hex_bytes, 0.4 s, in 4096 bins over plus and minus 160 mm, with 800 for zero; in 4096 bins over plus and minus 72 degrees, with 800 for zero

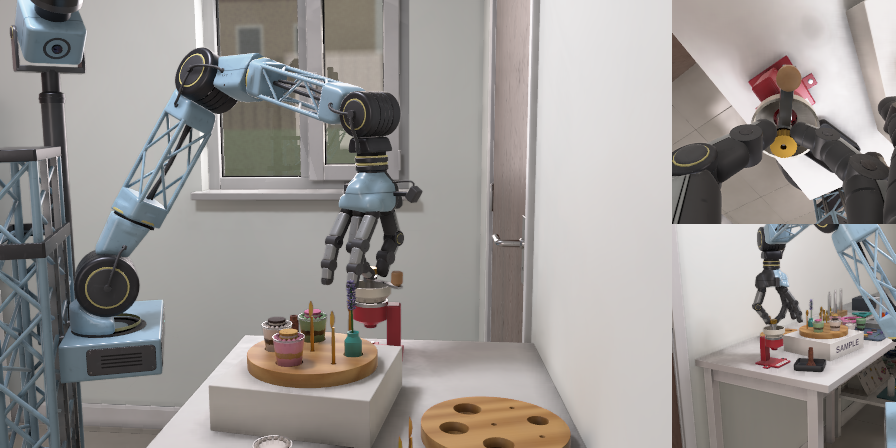R 68 248 1216, 3 100 0, -69 2 -72, 12, tips 0 -19 175, 30 95 177, 0 16 177, -30 94 176. Camera 417, 0 14 99, 100 1 0

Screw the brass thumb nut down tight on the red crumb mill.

8007FE7FD8047F886CFF08007DA80F800800800800844824800800800
